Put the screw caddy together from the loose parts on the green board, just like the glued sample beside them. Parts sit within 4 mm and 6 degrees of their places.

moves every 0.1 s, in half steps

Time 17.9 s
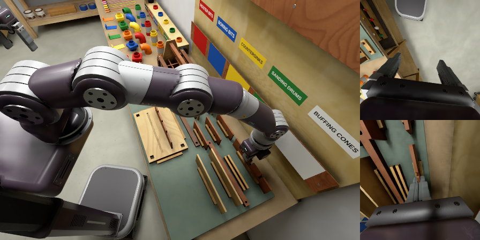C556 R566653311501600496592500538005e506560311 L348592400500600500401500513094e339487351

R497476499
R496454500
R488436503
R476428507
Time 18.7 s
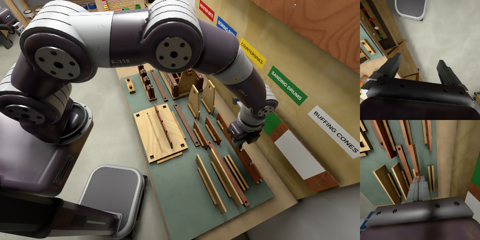C556 R550634317502600497592499538005e498532315 L348592400500600500401500513094e339487351

R400474540
R398478541502500503500
R397482539
R397486539
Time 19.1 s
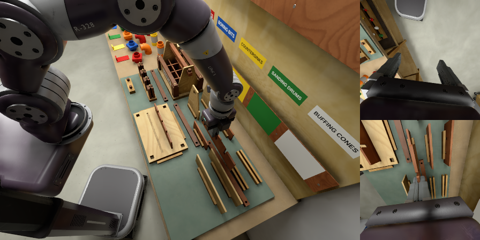C556 R529630326502600497592500538005e487518319 L348592400500600500401500513094e339487351

R396492540502500503500
R396494540504500502500
R396496540504502502500
R397496539
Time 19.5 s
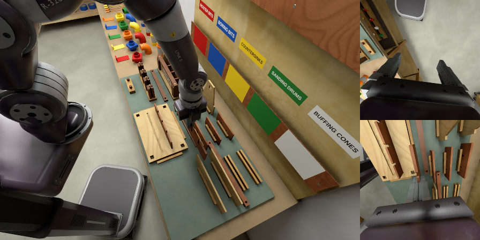C556 R507629335501600499593500538005e476511324 L348592400500600500401500513094e339487351

R398496541502500503500
R398496541
R404496538
R414498532
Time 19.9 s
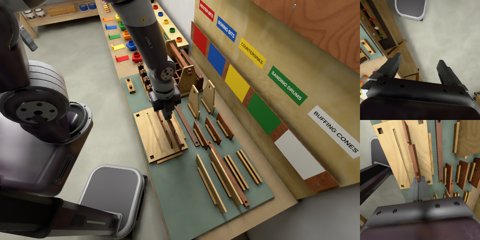C556 R487628343501600499592500538005e466506330 L348592400500600500401500513094e339487351

R433502525
R449508520
R451526520
R449548520
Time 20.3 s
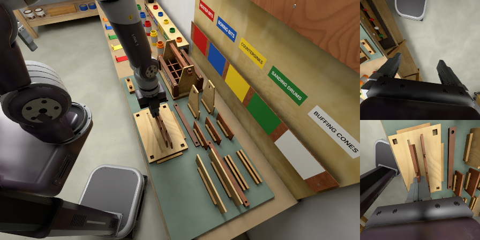C556 R475632348500600499592500538005e461507335 L348592400500600500401500513094e339487351

R457562517
R466564514
R481548507
R494528501e501528506 Le500500500
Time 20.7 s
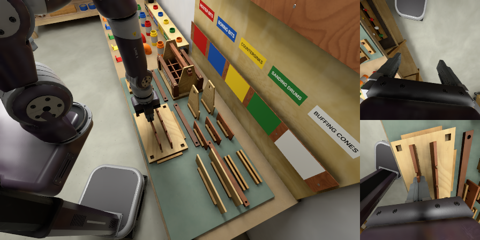C556 R469644350499600499592501538005e463517343 L348592400500600500401500513094e339487351

R499512498
R499504498
hold
hold
hold
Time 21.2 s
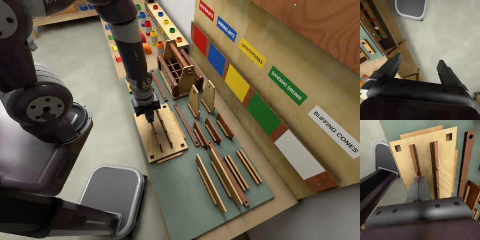C556 R470645350500600499592501538005e462519343 L348592400500600500401500513094e339487351

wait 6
R500500496
hold
hold
hold
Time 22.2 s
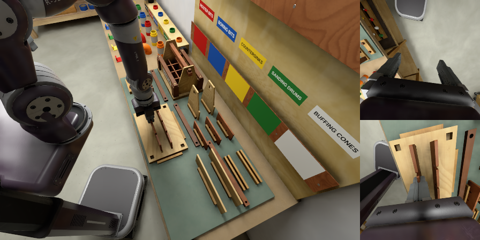C556 R470646350500600499592501538005e463519343 L348592400500600500401500513094e339487351

R501502497
R501506495
R500508496
R498508497
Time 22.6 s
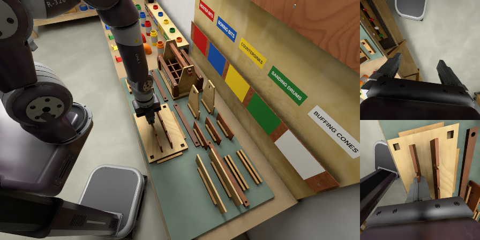C556 R470647349499600499592501538005e463520343 L348592400500600500401500513094e339487351

hold
R495504496
R498504497
R503504498
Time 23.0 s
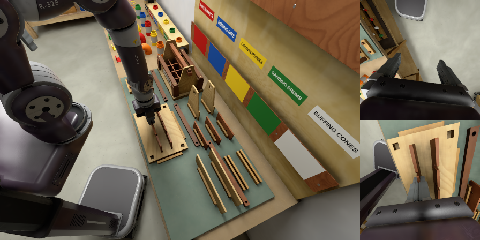C556 R470647349500600499592500538005e461521341 L348592400500600500401500513094e339487351

R501504495
R500504493
R497506495
R496508498
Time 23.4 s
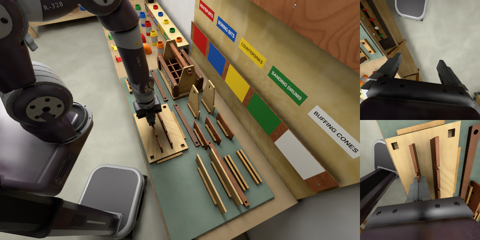C556 R470649348500600498592501538005e462522341 L348592401500600500401500513094e339487351

R496510498
R497510499
hold
hold
